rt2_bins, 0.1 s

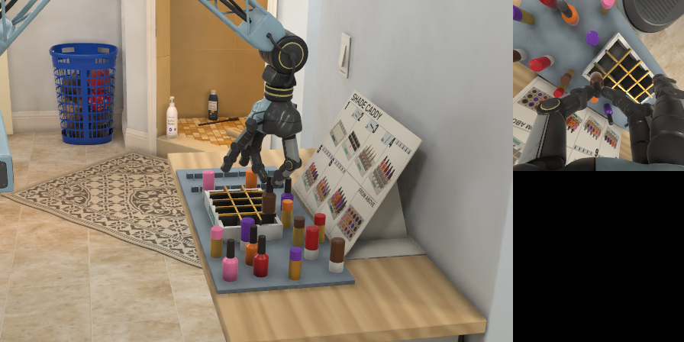R 703 -191 153, -4 6 -100, -52 85 7, 10, tips 0 -19 175, 30 100 175, 0 14 178, -30 97 175. Camera 105 -1649 738, 34 88 -34, 94 -35 4

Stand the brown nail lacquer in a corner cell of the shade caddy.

0 128 128 122 128 128 128 255 128 128 128 128 128 128 128 128 128 128 128 128
